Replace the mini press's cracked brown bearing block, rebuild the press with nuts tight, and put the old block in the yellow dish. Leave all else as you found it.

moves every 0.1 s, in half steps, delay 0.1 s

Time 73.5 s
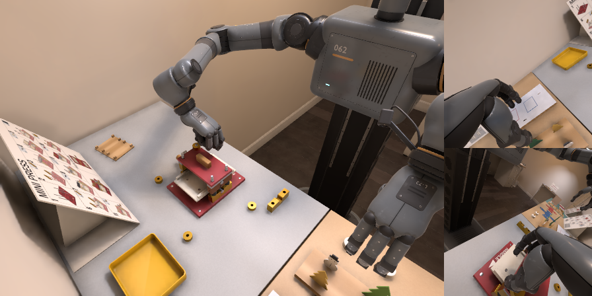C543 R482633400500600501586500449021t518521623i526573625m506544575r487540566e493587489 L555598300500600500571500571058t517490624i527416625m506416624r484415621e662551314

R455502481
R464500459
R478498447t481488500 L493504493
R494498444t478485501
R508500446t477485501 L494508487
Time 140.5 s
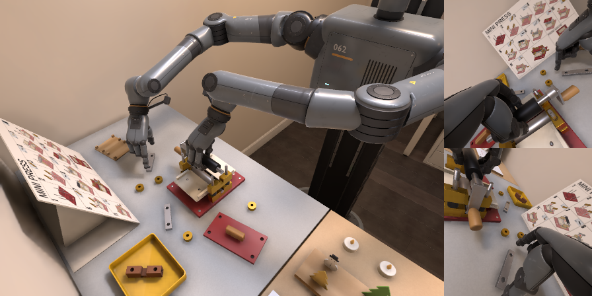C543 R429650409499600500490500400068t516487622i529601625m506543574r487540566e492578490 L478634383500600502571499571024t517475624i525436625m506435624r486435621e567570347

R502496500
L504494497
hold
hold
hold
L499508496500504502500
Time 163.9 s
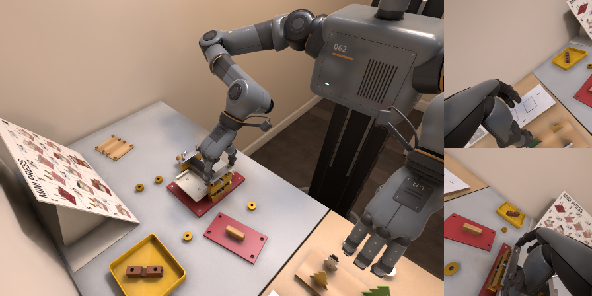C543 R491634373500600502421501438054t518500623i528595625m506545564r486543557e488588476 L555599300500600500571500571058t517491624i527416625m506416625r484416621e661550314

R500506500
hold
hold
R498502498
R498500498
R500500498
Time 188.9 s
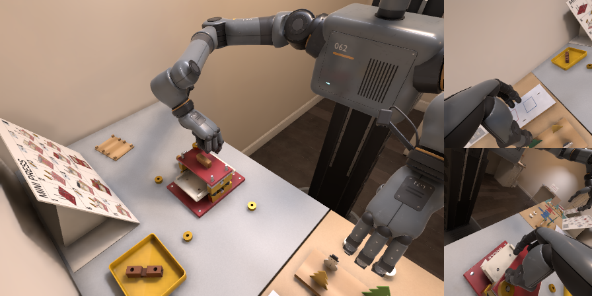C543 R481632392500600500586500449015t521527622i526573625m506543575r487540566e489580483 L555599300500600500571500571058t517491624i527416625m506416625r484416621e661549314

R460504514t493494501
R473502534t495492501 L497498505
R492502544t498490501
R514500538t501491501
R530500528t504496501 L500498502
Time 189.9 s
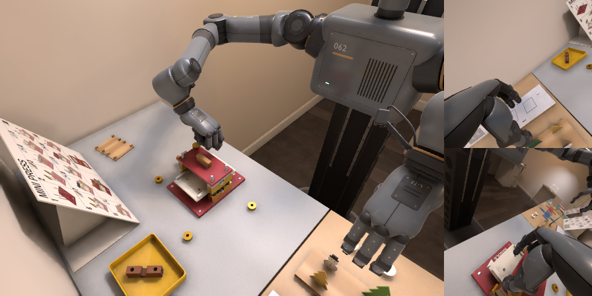C543 R483632396500600501586501448030t526512624i526573625m506543575r487540566e490578487 L554599300500600500571500570058t517491624i527416625m506416625r484416621e661549314

R471500466t494511499 L501502496
R461500480t488511499
R456500492t483508499
R465500507t479503500 L497506490
R476500518t476496501
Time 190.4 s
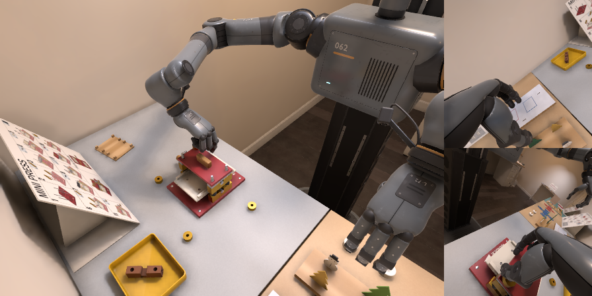C543 R479632397501600501585500448011t533531621i526573625m506543575r487540566e490579485 L556598301500600500571500570058t517491624i527416625m506416625r484416621e662549315

R495500519t476491502 L493504495
R510500513t478488501 L491502497
R520500497t479487500 L491502497
R523500480t483488499
R515500463t486491499
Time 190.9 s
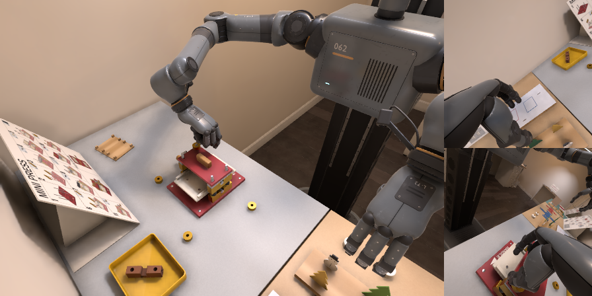C543 R483632400500600501586501449023t515519624i526573625m506543575r487540566e491577490 L555598300500600500571500571058t517491624i527416625m506416625r484416621e661550314

R501500453
R481500452t487501498
R463500455t484505498
R453502469t481506498 L496506488
R451502483t476505498 L496508488
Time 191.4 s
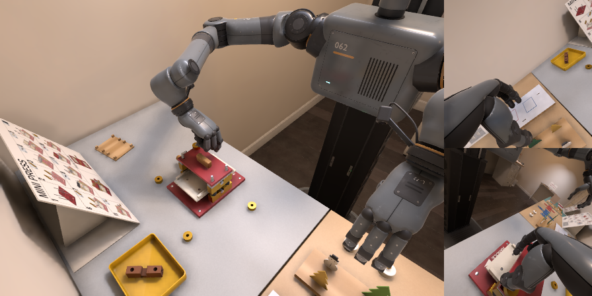C543 R481632396501600502584501446024t529518624i526573625m506543575r487540566e490580485 L555598301500600499571501570058t517491624i527416625m506416625r484416621e661550314

R458502500
R465502509e501488506
R464502503t475492498
R469500495t481496498 L491504493
R486500500t501500500 L495502497
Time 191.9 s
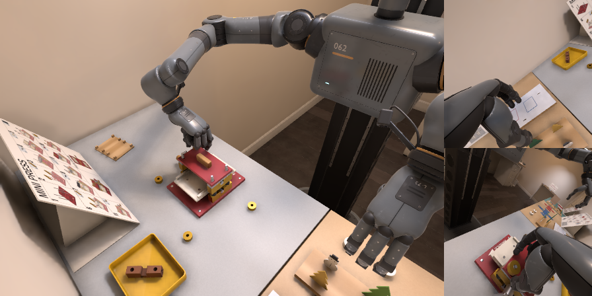C543 R474633397500600500586500449024t504518622i526573625m506543575r487540566e490579485 L555599299500600500571499571058t517491624i527416625m506416625r484416621e662549315

Rt510501502
R501496508t512502501 L501496506
R499500506
hold
R506502497 L500502498
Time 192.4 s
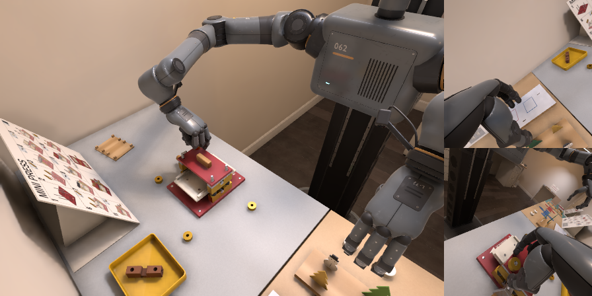C543 R473632399500600500586500449023t516519623i526573625m506543575r487540566e490578486 L554599300500600500571500571058t517491624i527416625m506416625r484416621e661550314

R518498497 L504500499
R530498510
R539498516
R541500504 L500500500
R538500484t501503500
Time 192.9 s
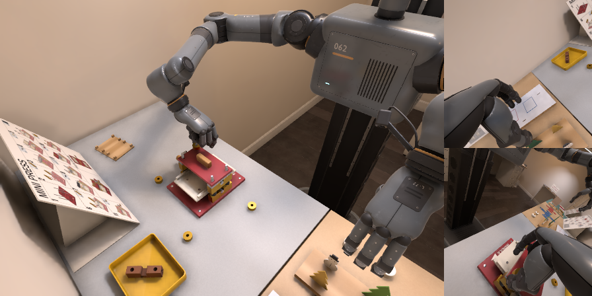C543 R481632401499600500586501449024t517518623i526573625m506543575r487540566e492576490 L554599300500600500571500571058t517491624i527416625m506416625r484416621e661549314

R525500464 L502502498
R507500452t499502500
R482500458
R464502473t496499500
R455502497
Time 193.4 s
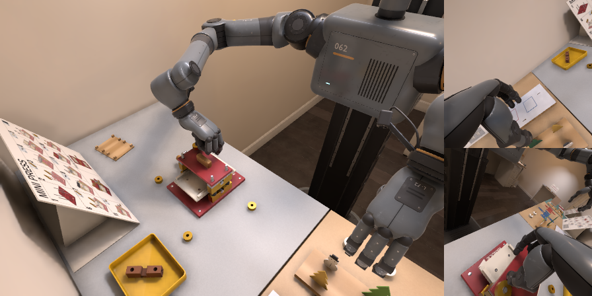C543 R481632391500600500586500449019t517523623i526573625m506543575r487540566e489581483 L555599300500600500571500571058t517491624i527416625m506416625r484416621e661549314

R459502520t498496501 L496500501
R477500536t500497501 L498498502
R498500543e509476533
R519498536
R534498521t502501500
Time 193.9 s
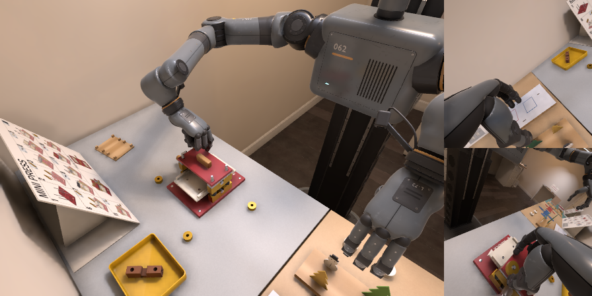C543 R477632399499600500586500449025t515517624i526573625m506543575r487540566e491577488 L554599300500600500571500571058t517491624i527416625m506416625r484416621e661550314

R536498501
R534500485t502504499
R524500468t501506499 L502502498
R508500458t499507499
R486500460t496506499
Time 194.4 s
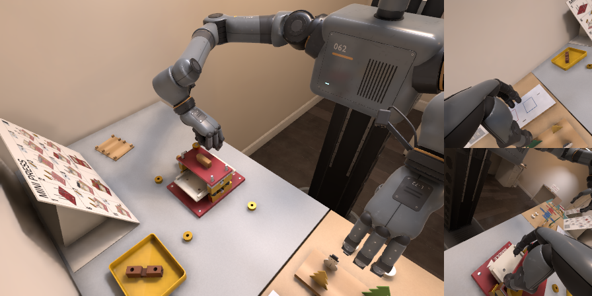C543 R484632396500600501586500449022t523520624i526573625m506543575r487540566e490579487 L555599300500600500571500570058t517491624i527416625m506416625r484416621e661550314

R467500469t493503499
R458502490t493498500
R460502514t495495501
R477502534t497494501 L497498505
R494500541t499493501
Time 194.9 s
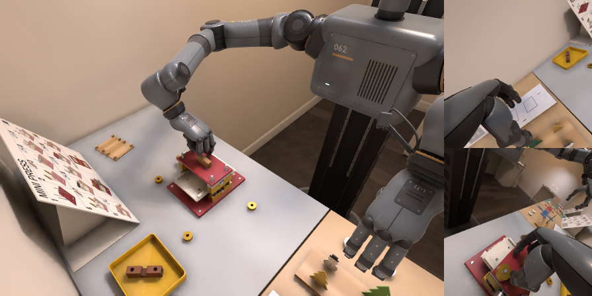C543 R476632395500600500586500449018t512524623i526573625m506543575r487540566e489580484 L554599299500600500571500571058t517491624i527416625m506416625r484416621e661550314

R516500536t503493501
R530500526t505497501 L502498502
R539500506t506501500
R538498484t505504500e500496502
R522498468t503506499e494508485
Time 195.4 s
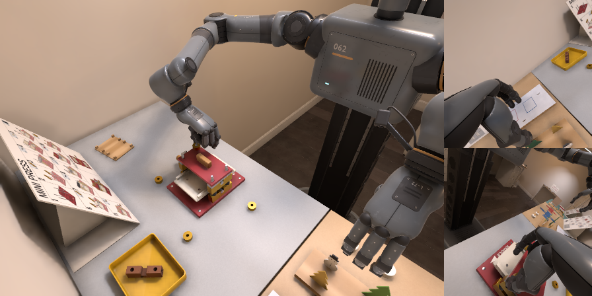C543 R482632399499600500586501449029t518513624i526573625m506543575r487540566e491577490 L554599300500600500571500570058t517491624i527416625m506416625r484416621e661550314

R506500459t501508499e487514468 L501502496
R486500460t497508499e486516464 L501502496
R469500466t492507499e489520465
R457500486t490500500e492510477
R459502510t492495501
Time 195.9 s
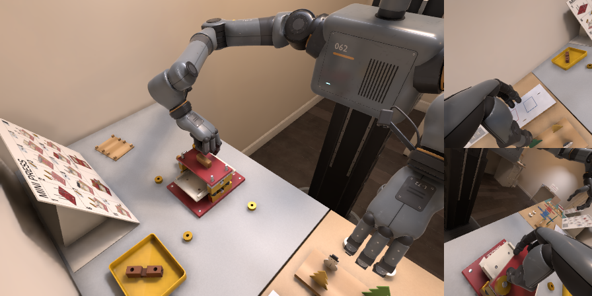C543 R479632392500600500586500449014t519528622i526573625m506543575r487540566e489580482 L555599299500600500571500571058t517491624i527416625m506416625r484416621e662550314

R473502534t495492502
R491502546t498491502 L499498506
R512502541t501491501
R530500528t505495501 L499498504
R539498504t506500500 L502498500
